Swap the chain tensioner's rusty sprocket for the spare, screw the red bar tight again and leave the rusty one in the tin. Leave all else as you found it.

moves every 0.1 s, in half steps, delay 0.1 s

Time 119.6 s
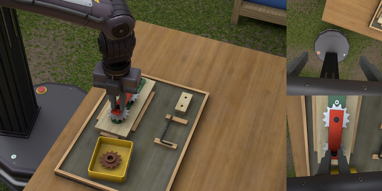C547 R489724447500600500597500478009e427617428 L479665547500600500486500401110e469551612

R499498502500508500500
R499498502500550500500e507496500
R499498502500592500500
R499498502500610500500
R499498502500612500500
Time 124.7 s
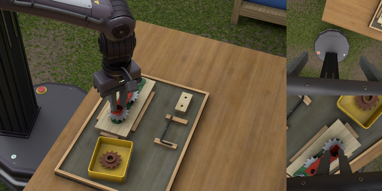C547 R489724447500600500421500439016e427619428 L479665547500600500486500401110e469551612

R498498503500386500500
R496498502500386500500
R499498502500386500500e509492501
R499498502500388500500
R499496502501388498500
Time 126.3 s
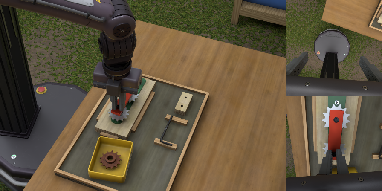C547 R489724448500600500597500477008e428616428 L479665547500600500486500401110e469551612

R499498502501604498500
R499498502501612498500
R499498502500614500500e504502500
R499498502500614500500
R499498502498614499500
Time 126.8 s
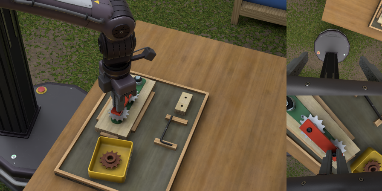C547 R489724448500600500542500409008e427617428 L479665547500600500486500401110e469551612

R499498502498612499500
R499498502500612500500
R499498502500614500500e504502500
R499498502500614500500
R499498502500614500500
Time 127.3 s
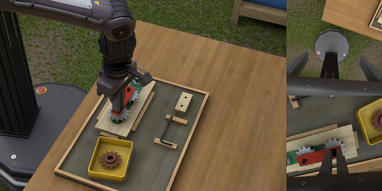C547 R489724447500600500439500421008e427619428 L479665547500600500486500401110e469551612

R499498502500612500500
R499498502500612500500
R499498502500614500500e504500500
R499498502500614500500
R499498502498612499500
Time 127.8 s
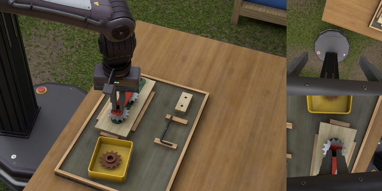C547 R489724447500600500402500518008e426620428 L479665547500600500486500401110e469551612

R499498502500614500500
R499498502500614500500
R499498502500614500500e504500500
R499498502500612500500
R499498502500614500500
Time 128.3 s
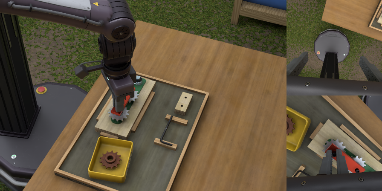C547 R489724447500600500470500596008e426621428 L479665547500600500486500401110e469552612

R499498502500614500500
R499498502500612500500
R499498502500586500500
R499498502498542499500
hold
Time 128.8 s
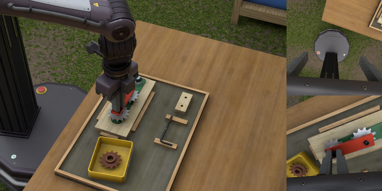C547 R489724448500600500565500576008e425622428 L479665547500600500486500401110e469552612

hold
R499498502500500500510
R499498502500500500508
hold
hold
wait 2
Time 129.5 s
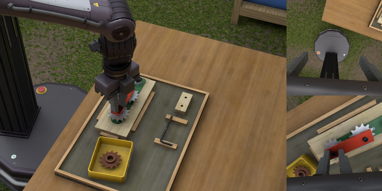C547 R489724447500600500569500573017e425622428 L479665547500600500486500401110e469552612

R496498502500492500500
R496498502500452500500
R498496503500408500500e509492501
R499496502500390500500
R501498503500386500500
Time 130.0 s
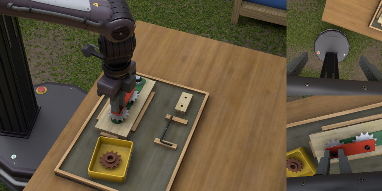C547 R488724447500600500538500593016e425621428 L479665547500600500486500401110e469551612

R498500503500386500500
R496498502500386500500
R497498501500386500500
R499498502498388499500e509492501
R499498502498388499500
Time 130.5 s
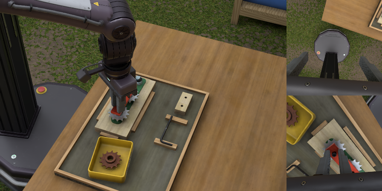C547 R488724447500600500435500576016e426621428 L479665547500600500486500401110e469551612

R499496502500386500500
R498498503500386500500
R499498502500388500500
R497498501500386500500
R499498502500386500500e507490500
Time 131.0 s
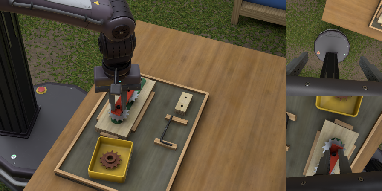C547 R489724447500600500402500478016e426620428 L479665547500600500486500401110e469551612

R499498502498388499500
R499496502498386499500
R496498502500386500500
R497498501500388500500
R497498501500388500500
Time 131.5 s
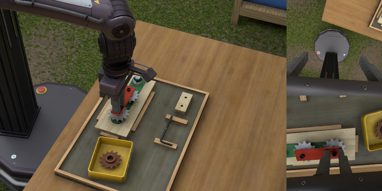C547 R489724448500600500475500403016e427618428 L479665547500600500486500401110e469552612

R499498502500386500500
R499498502500386500500e509492501
R498498503500388500500
R500498504500386500500
R498498503500394500483
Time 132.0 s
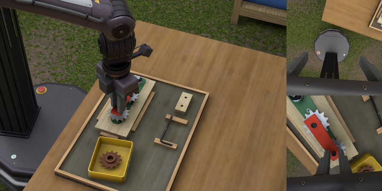C547 R489724447500600500574500433016e427617428 L479665547500600500486500401110e469551612

R499498502500436500500
R499498502500478500500
hold
hold
hold
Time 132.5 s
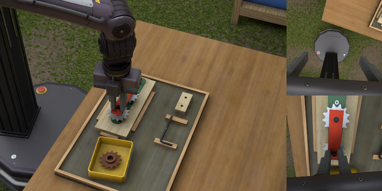C547 R489724448500600500597500478009e428617428 L479665547500600500486500401110e469551612

R499498502498508499500
R499498502498548499500
R499498502500592500500e503498499
R499498502500610500500
R499498502500614500500
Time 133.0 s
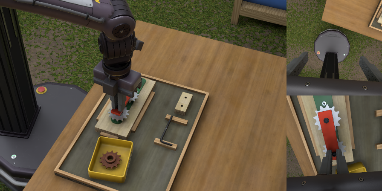C547 R489724448500600500583500444008e428617428 L479665547500600500486500401110e469551612

R499498502500614500500
R499498502498614499500
R499498502498614499500
R499498502500612500500e504500500
R499498502500612500500
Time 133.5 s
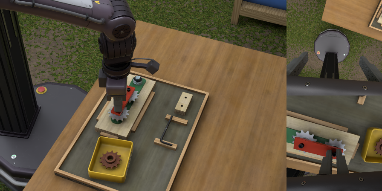C547 R489724448500600500489500401008e427619428 L479665547500600500486500401110e469551612

R499498502498614499500
R499498502498614499500
R499498502500614500500
R499498502500614500500
R499498502498614499500e504500500
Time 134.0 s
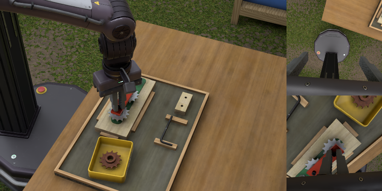C547 R489724448500600500407500464008e426620428 L479665547500600500486500401110e469551612

R499498502498614499500
R499498502500612500500
R499498502500612500500
R499498502500614500500
R499498502500614500500
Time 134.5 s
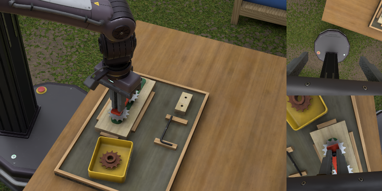C547 R489724448500600500425500566008e426621428 L479665547500600500486500401110e469551612

R499498502500614500500e504498500
R499498502498614499500
R499498502498614499500
R499498502501612498500
R499498502501604498500
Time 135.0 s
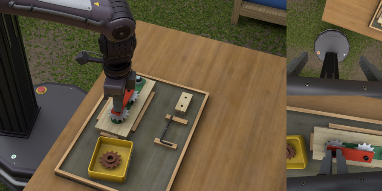C547 R489724447500600500524500597008e426621428 L479665547500600500486500401110e469551612

R499498502500564500500
R499498502500522500500
hold
hold
R499498502498500499510
R499498502498500499508
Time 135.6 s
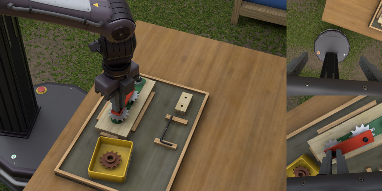C547 R489724447500600500568500573008e425622428 L479665547500600500486500401110e469551612

R499498502500500500500
hold
hold
hold
R496498502500474500500
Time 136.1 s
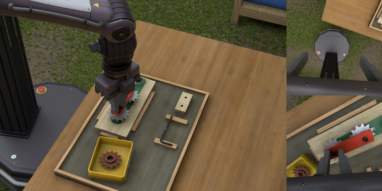C547 R489724447500600500568500573016e425622428 L479665547500600500486500401110e469551612

R496496502500428500500
R498496503500396500500e507490500
R499498502500388500500
R501498503498386499500
R496498502498386499500
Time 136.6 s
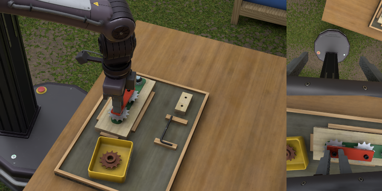C547 R489724447500600500506500600016e426621428 L479665547500600500486500401110e469551612

R496498502500388500500
R499498502500388500500
R499498502500386500500
R499498502500386500500e509492501
R499498502498386499500
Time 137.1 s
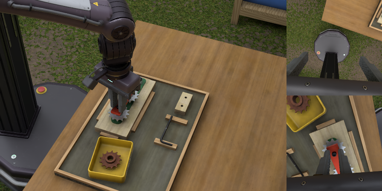C547 R488724447500600500414500552016e426621428 L479665547500600500486500401110e469551612

R499496502498386499500
R496498502500388500500
R498498503500386500500
R499498502500386500500
R499498502500386500500e509494501
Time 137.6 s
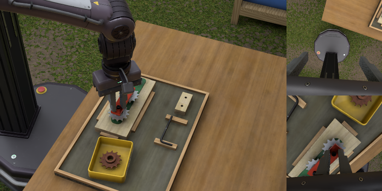C547 R488724448500600500415500448016e426619428 L479665547500600500486500401110e469551612

R499498502498388499500
R499496502498388499500
R497498501500386500500
R497498501500386500500e509492501
R499498502500386500500
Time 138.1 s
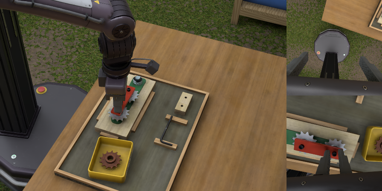C547 R489724448500600500507500400016e427618428 L479665547500600500486500401110e469551612

R498498503500386500500
R498498503500388500500
R499498502500388500500
R499498502500412500483
R498498503500458500500
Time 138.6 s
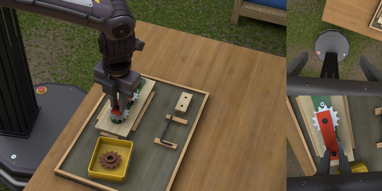C547 R489724447500600500591500460016e428617428 L479665547500600500486500401110e469551612

R498498503
hold
hold
hold
R499498502500524500500
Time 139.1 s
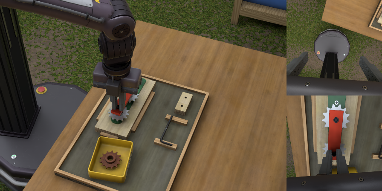C547 R489724448500600500597500477008e428617428 L479665547500600500486500401110e469551612

R499498502500568500500e507496500
R499498502500598500500
R499498502500608500500
R497498501498608499500
R497498501498608499500
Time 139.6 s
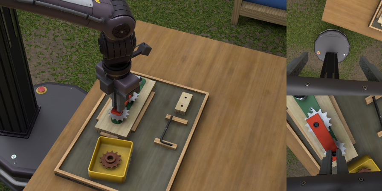C547 R489724448500600500563500422008e428617428 L479665547500600500486500401110e469552612

R497498501500610500500
R499498502500610500500
R499498502500608500500e504500500
R499498502500608500500
R498498503500608500500
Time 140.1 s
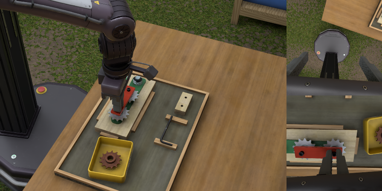C547 R489724447500600500464500407008e427618428 L479665547500600500486500401110e469551612

R498498503500608500500
R498498503500608500500
R498498503500608500500
R498498503500608500500e504500500
R498498503500608500500
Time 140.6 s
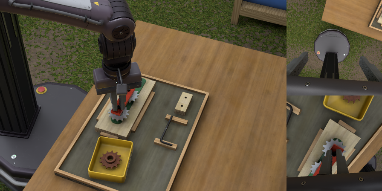C547 R489724447500600500401500484008e426620428 L479665547500600500486500401110e469551612

R498498503500608500500
R498498503500610500500
R499498502500610500500
R499498502500608500500
R499498502500608500500e504500500
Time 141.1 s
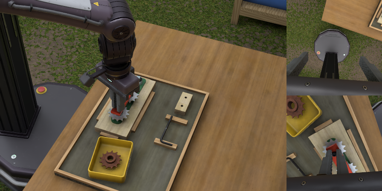C547 R489724447500600500436500577008e426621428 L479665547500600500486500401110e469551612

R499498502500608500500
R499498502500608500500
R499498502500608500500
R499498502498608499500
R499500502498610499500
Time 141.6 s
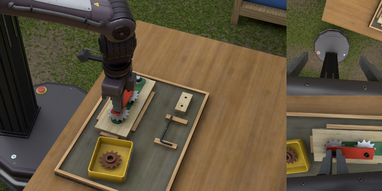C547 R488724448500600500534500594008e426622428 L479665547500600500486500401110e469551612

R499500502501586498500e504498500
R498498503501540498500
hold
hold
hold
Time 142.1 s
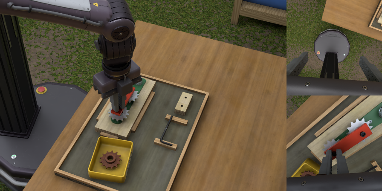C547 R489724447500600500581500559009e425622428 L479665547500600500486500401110e469552612

R498498503500500500510
R498498503500500500508
hold
hold
R499492502500490500500
R499478502500470500500
